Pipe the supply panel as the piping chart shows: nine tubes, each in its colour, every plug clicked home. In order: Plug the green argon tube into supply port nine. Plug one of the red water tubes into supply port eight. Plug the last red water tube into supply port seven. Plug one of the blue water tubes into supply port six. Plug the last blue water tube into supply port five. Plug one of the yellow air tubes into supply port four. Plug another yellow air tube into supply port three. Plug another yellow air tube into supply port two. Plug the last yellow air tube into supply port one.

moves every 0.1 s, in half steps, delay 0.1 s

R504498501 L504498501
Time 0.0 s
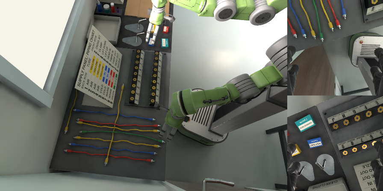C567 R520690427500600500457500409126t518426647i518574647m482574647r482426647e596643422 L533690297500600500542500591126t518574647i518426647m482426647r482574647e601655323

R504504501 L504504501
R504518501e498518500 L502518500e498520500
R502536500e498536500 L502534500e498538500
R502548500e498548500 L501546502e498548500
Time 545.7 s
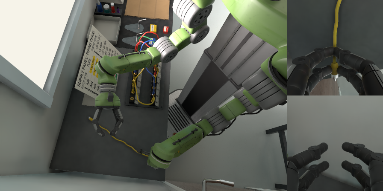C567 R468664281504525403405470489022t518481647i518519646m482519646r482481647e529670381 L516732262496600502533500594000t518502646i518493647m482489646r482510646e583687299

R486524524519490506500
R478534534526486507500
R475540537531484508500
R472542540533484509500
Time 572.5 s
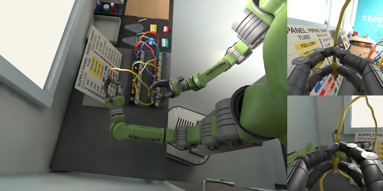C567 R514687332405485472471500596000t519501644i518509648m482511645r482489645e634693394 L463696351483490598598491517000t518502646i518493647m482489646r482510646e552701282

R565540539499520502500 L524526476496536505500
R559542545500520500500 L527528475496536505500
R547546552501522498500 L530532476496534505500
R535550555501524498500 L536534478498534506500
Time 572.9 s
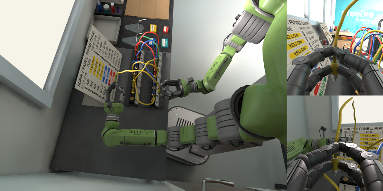C567 R527696341402486485485500599000t519501644i518509648m482511645r482489645e631689411 L469702346507492599600495492000t518502646i518493647m482489646r482510646e542699281

R518554556499526496500 L544536480498534506500
R499558556500526494500 L551538482498532506500
R480560552502524494500 L554544487499528504500
R466556544502520494500 L553544491501524504500
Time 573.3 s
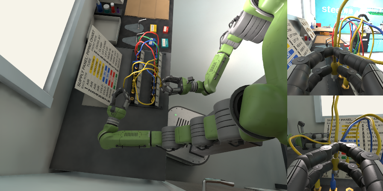C567 R528708354401489502502500600000t519501644i518509648m482511645r482489645e627688415 L478710342529494595596499471000t518502646i518493647m482489646r482510646e536697281

R465544531502514494500 L544536495501518502500
R472532523501508496500 L530524497499512502500
R486516512501504496500 L517512499
hold
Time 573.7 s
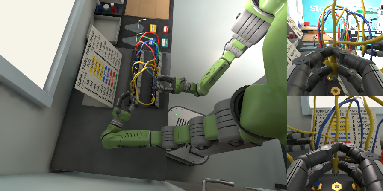C567 R522717360401492511511498599000t519501644i518509648m482511645r482489645e633692404 L486717341539494592592500460000t518502646i518493647m482489646r482510646e535697281

R502500501
hold
hold
hold
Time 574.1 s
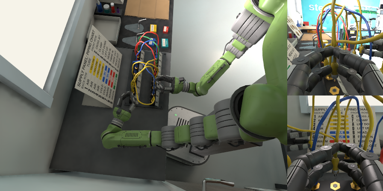C567 R522717360401493511511498599000t519501644i518509648m482511645r482489645e634692403 L487717341540494592592500460000t518501646i518493647m482489646r482510646e535697281

R501498498
hold
hold
hold
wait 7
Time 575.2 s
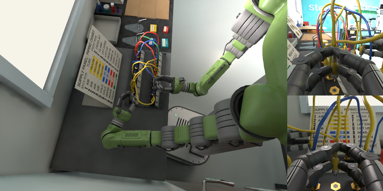C567 R521717360401493511511498599000t519501644i518509648m482511645r482489645e634692403 L487717341540494592592500460000t518501646i518493647m482489646r482510646e535697281

hold
hold
hold
hold
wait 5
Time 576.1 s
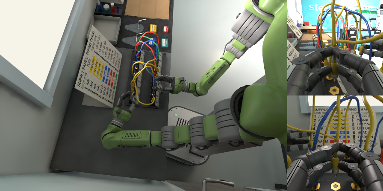C567 R521717360401493511511498599000t519501644i518509648m482511645r482489645e634692403 L487717341540494592592500460000t518501646i518493647m482489646r482510646e535697281

hold
hold
hold
hold
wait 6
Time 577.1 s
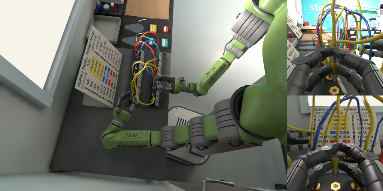C567 R521717360401493511511498599000t519501643i518509648m482511645r482489645e634692403 L487717341540494592592500460000t518501646i518493647m482489646r482510646e535697281

hold
hold
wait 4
Rt500528479
hold
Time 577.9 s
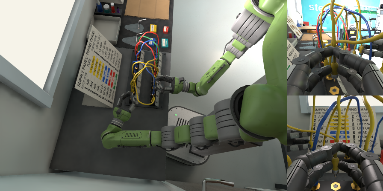C567 R521717360401493511511498599000t519501643i518509648m482511645r482489645e634692403 L487717341540494592592500460000t518501646i518493647m482489646r482510646e535697281

hold
Rt499528479
hold
R502502499 L502502499
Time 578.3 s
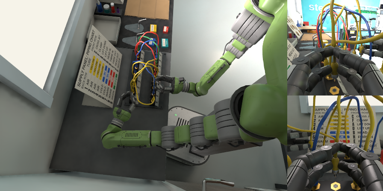C567 R521717360401493511511498599000t519501643i518509648m482511645r482489645e634692403 L487717341540494592592500460000t518501646i518493647m482489646r482510646e535697281

R502510499498500501500t500528479 L502512499
R502520501 L504520499
R502524501 L504524501
R502524501 L502522501
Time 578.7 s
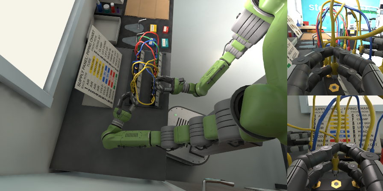C567 R521719360401492511511499599000t519501643i518509648m482511645r482489645e633692403 L487719341540494592592500460000t518501646i518493647m482489646r482510646e534697281

R502522499 L502520501
R502518499 L502516499
L502508499
L502504499500500500500
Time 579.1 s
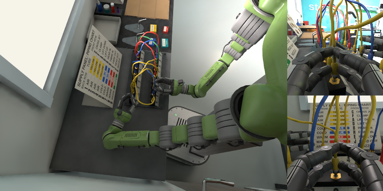C567 R522724360401492511511499599000t519501643i518509648m482511645r482489645e632694402 L487724341540494592592500460000t518501646i518493647m482489646r482510646e532696282

hold
hold
hold
hold
